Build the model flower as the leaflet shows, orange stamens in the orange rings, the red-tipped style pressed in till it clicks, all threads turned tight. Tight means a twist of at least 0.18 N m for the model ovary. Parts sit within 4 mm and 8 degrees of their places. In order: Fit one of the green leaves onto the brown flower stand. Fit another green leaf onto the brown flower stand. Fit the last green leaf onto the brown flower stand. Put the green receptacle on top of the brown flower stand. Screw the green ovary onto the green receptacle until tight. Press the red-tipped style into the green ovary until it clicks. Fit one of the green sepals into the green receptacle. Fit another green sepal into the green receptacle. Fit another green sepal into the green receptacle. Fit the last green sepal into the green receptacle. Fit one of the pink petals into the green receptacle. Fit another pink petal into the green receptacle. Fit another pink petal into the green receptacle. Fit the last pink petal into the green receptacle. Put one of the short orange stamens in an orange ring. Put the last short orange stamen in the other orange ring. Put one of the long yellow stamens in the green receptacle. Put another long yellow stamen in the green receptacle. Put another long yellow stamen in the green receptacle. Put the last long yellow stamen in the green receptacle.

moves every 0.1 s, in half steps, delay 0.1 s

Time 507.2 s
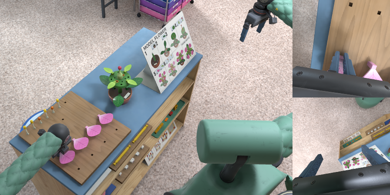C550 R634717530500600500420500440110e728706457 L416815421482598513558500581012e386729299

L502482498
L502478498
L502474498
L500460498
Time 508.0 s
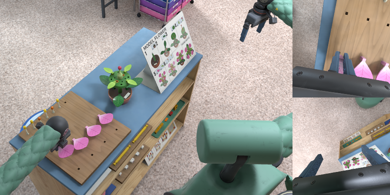C550 R635717529500600500420500440110e728706457 L417800423482598513557500582012e386723298

L546422577500462498500
L552430584498448500500
L554434586500436500500
L554432586500432498500
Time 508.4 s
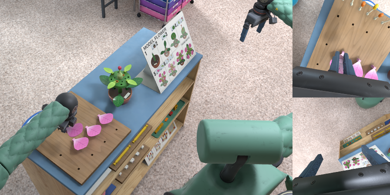C550 R635717530500600500420500440110e728706457 L426784438480598507532500595012e387714319

L556432583502432498500e532460632
L556432583502432500500e540456629
L556432583502432500500e545460624
L556432585502430498500e551466623
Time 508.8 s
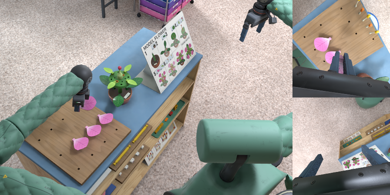C550 R634717530500600500420500440110e728706457 L438769457480598496481500598012e393705346

L556434585502432498500e553472614
L556432587502430498500e559470611
L556434585502430500500e564470604
L558432585502430500500e569470601
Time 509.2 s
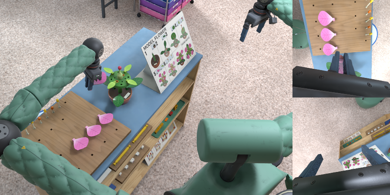C550 R635717530500600500420500440110e728706457 L450755477486598487434500576012e404697369

L558432585502432500500e573474599
L556434587502432500500e576476596
L556442587504432499500e580480593
L562462595504434499500e587492598
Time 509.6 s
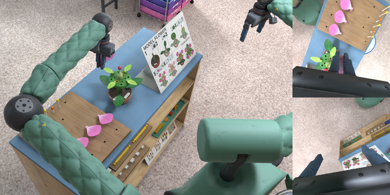C550 R635717530500600500420500440110e728706457 L463741496494598482406500533012e418690388

L562494596502440502500e589512598
L554540588502452502500e580532591
L545576571502464500500e563550576
L526600542504478499500e534560553
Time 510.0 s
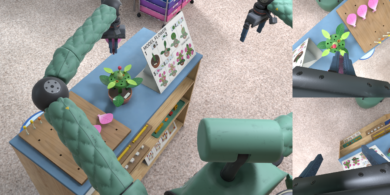C550 R635717530500600500420500440110e728706457 L476740517502598482401500489012e435690406

L509606515504490499500e510566533
L500594500e504558524
L499580496
L499558496
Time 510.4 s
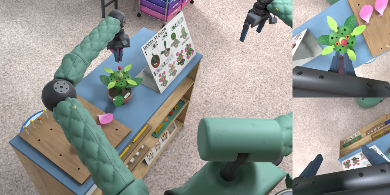C550 R634717529500600500420500440110e728706457 L480762524504598483402500478012e437700412

L499542496
L500528498
L500516498
hold
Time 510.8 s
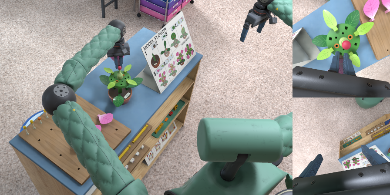C550 R635717530500600500420500440110e728706457 L480773524504598483402500478012e436706412

hold
L499496496
L499498496
L499500496
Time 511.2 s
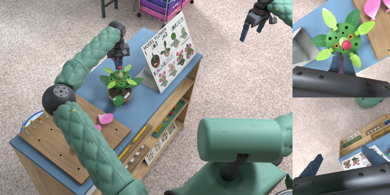C550 R635717529500600500420500440110e728706457 L480773524504599483402500478012e435707412

L499506496498498502500
L499512494
L499514494500498500500
L499512494
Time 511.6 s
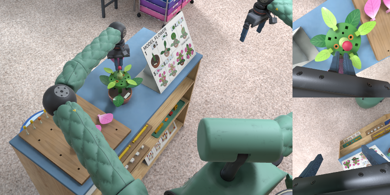C550 R635717530500600500420500440110e728706457 L480775523503598483403499477012e436707413

L499512496
L499512496e515512516
L499514496
L499510496
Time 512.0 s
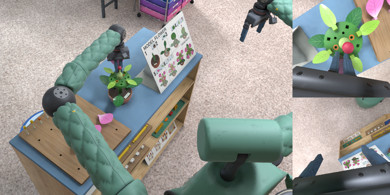C550 R635717530500600500420500440110e728706457 L480779523504598483403500477012e435709413

hold
L499500496
hold
hold
L499498496500500500510
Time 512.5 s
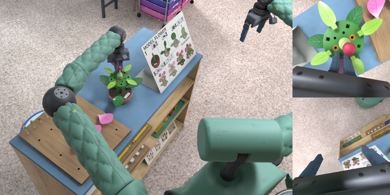C550 R635717529500600500420500440110e728705457 L480781523504598483403500477012e435710413

L499498496500500500507
hold
hold
L501492496
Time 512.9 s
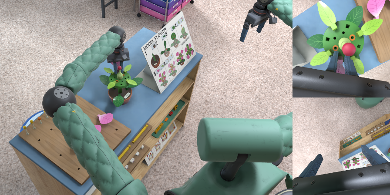C550 R635717530500600500420500440110e728706457 L480781523504598483403500477019e435710413

L501484496
L500470498
L500456498
L499436496e518478509
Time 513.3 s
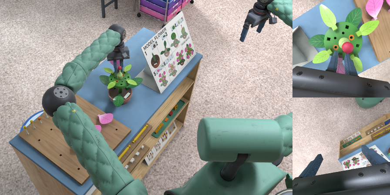C550 R635717530500600500420500440110e728705457 L480777523504598483403500477019e435708413

L499414496e522466508
L497394492500502500505e521458506
L495384485500508500500e518454501
L481386465500522500500e504452489
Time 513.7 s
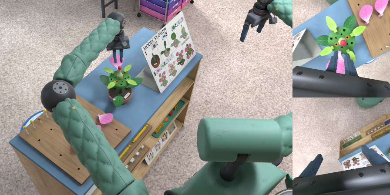C550 R635717530500600500420500440110e728706457 L479757522504598483402500478019e436700411

L464406437498538500500
L448436416498556500500
L442476405498568500500e442498439
L442514403498574500500e438512438
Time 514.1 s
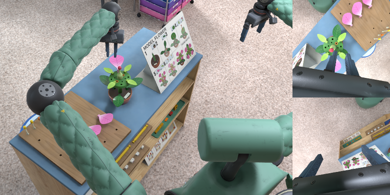C550 R635717529500600500420500440110e728706457 L471741509497598483401499511024e429690401

L445542410496576501500e441526442
L448562414496578501500e443536443
L451566419496576501500e445542441
L451566419498576500500e446542439
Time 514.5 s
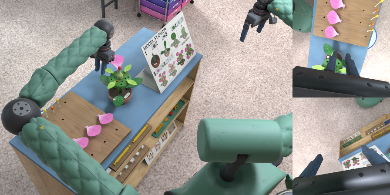C550 R635717530500600500420500440110e728706457 L459751490487598485423499563024e414693384

L451566419498576500500e447542432
L453564419498574500500e451542430
L453568419498576502500e451544421
L453564421500576502500e454546417
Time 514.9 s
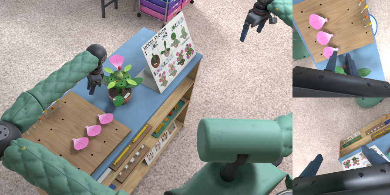C550 R634717529500600500420500440110e728706457 L449766473480598494470500595024e402701367

L454564423498574500500e458544412
L453566421498574500500e463544409
L453566421500574500500e466546401
L455570419500566500500e472544401
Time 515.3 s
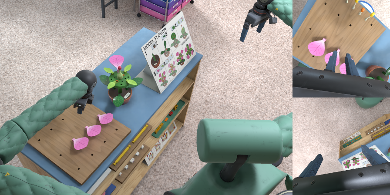C550 R634717530500600500420500440110e728706457 L439780456479598505526500597024e392710345

L455572421500550502500
L464572433500534502500
L475570454500518500500
L486562476
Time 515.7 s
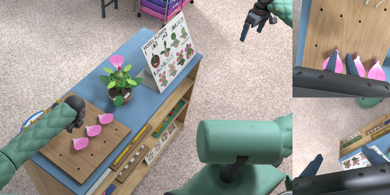C550 R635716529500600500420500440110e728706457 L430796441481597512557501582024e387719324

L494548491
L499536494
L499522496e500508510
L499510496e502500514
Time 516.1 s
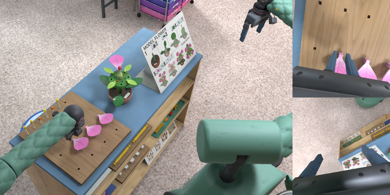C550 R634717530500600500420500440110e728706457 L429807439482598512558501582024e386725321

Re492508514
hold
hold
hold
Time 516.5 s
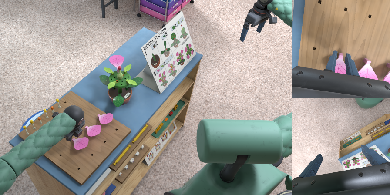C550 R635717530500600500420500440110e728706457 L429808439482598512557501582024e386724321

hold
L500510500
L500520502502502498500
L500524500
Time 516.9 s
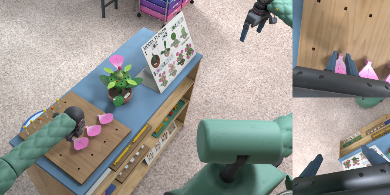C550 R635717530500600500420500440110e728706457 L429810439482598512558501582024e386724322

L500520498
L502514498
L502508498
L500504498
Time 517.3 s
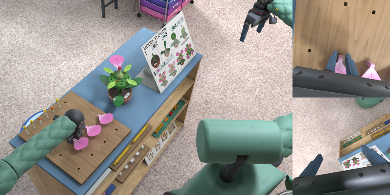C550 R634717530500600500420500440110e728706457 L429814440483598513558500581024e386727322

L499502496500500500476
hold
L500498498
hold
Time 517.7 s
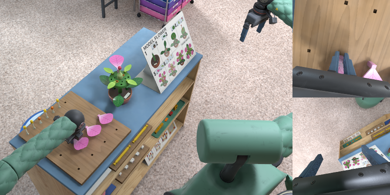C550 R635717530500600500420500440110e728706457 L429815439483598513558500581012e386727322

L500496498
L500490498
L500482498
L500476498
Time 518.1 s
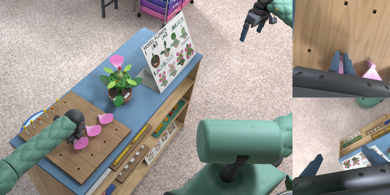C550 R634717530500600500420500440110e728706457 L429814440483598512558500581012e386727322

L500472498
L500456498
L502438502500496500500
L511420516500482500500
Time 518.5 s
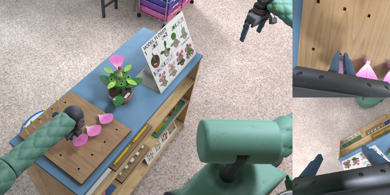C550 R634717530500600500420500440110e728706457 L429806440483598513558500582012e386725321

L520408533500466500500e511456559
L526416542498446500500
L529426548500430500500
L526440542500424498500
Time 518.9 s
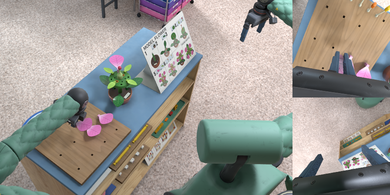C550 R635717530500600500420500440110e728706457 L434788448480598506529500596012e388716330

L523446537500424498500e522472579
L522448533500424500500e524470575
L524446532500426500500e525474573
L526448534500424500500e524478567
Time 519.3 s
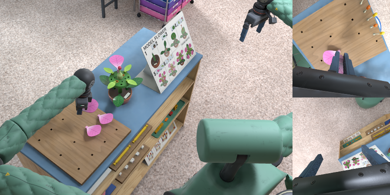C550 R634717530500600500420500440110e728706457 L439777456480598494472500596012e392710345

L527448536502422500500e526480564
L525448536502422500500e527478562
L525448536502424498500e526480556
L527448536502422498500e526482552
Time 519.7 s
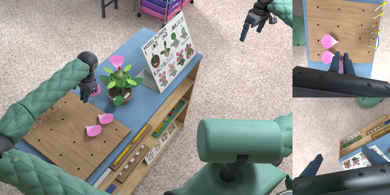C550 R635717530500600500420500440110e728706457 L445766465487598485424500565012e397704357

L527448536502424500500e527480550
L527448536500424500500e529476550
L527448536500424500500e529476546
L528448540502422500500e528476542
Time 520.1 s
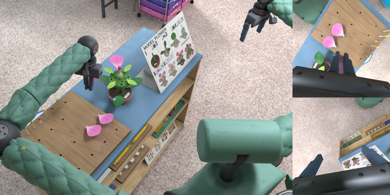C550 R635717530500600500420500440110e728706457 L451755473497598480401500513012e402698366

L528448540502422500500e527478538
L527450538502424500500e527478536
L526448540502422500500e529474535
L526450542502424500500e529476535
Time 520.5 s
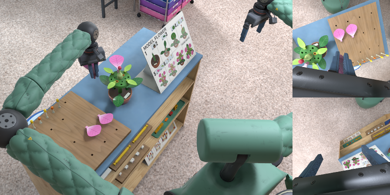C550 R635717530500600500420500440110e728706457 L457744483508598483410500456012e407692372

L529456548502422500500e531478539
L532466553502422502500e536476542
L535478557502422502500e539478546
L535496559502422500500e537486548
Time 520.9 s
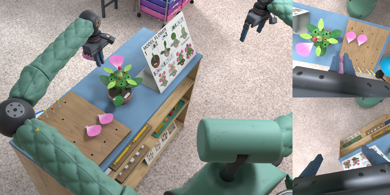C550 R635717529500600500420500440110e728705457 L463736494516598491450500413012e413685378

L533512559502424500500e535496549
L534538563502426502500e539504556
L533564559500432502500e537516558
L524590540500452500500e523534549
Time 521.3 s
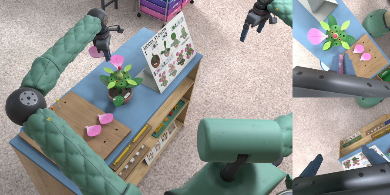C550 R635717529500600500420500440110e728705457 L471742508517598500504500400012e420682386

L512608522502472500500e509548539
L501600506e501550528
L499582496502498500500
L499562494
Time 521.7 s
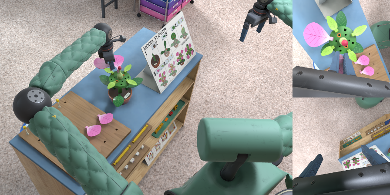C550 R634717530500600500420500440110e728706457 L473764513517598504522500403012e422689392

L501544496
L502528498
L502518498
L499506496
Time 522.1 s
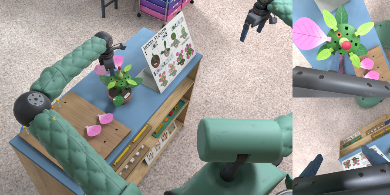C550 R635717529500600500420500440110e728705456 L473773513517598504522500403012e420694393

hold
L499496496
hold
hold
L499504496500498502500
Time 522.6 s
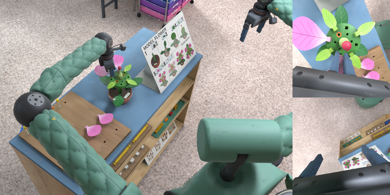C550 R635717529500600500420500440110e728705457 L473774513517598504522500403012e420695393

L499512496
L499512496498498500500
L499510496
L499512496e511508516
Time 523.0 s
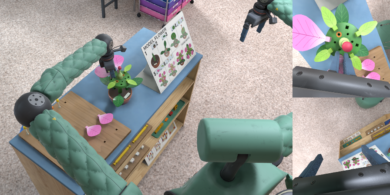C550 R635717530500600500420500440110e728706457 L473776513517599504524500403012e420696394

L499514496e509510515
L502510498
L500508498
L500504498
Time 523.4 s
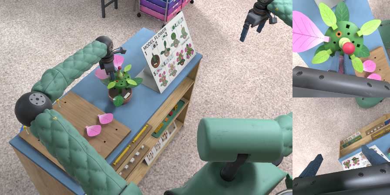C550 R635717530500600500420500440110e728705456 L473779513517599503524499403012e420697394

L499502496
hold
hold
hold
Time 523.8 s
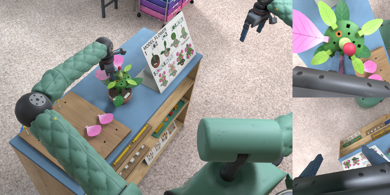C550 R635717530500600500420500440110e728705456 L473781513517599503524499403012e420697394

L500496498502500500510
L500496498502500500507
hold
hold
L501492496
